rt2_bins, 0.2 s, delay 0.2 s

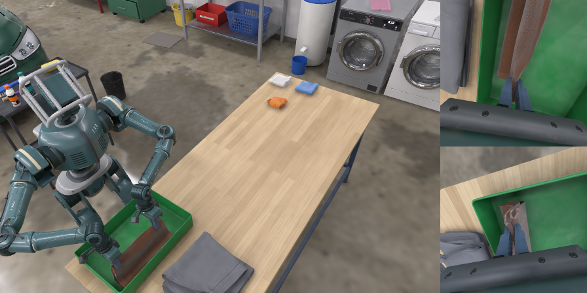R 506 -248 124, 16 1 -99, -99 -1 -16, 7. L 503 -25 122, 15 -1 -99, -99 -1 -15, 8. Base. Camera 1247 -454 1350, -45 56 -69, 80 60 -4

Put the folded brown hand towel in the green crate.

0 121 128 122 128 125 128 245 122 128 122 128 123 128 242 128 128 128
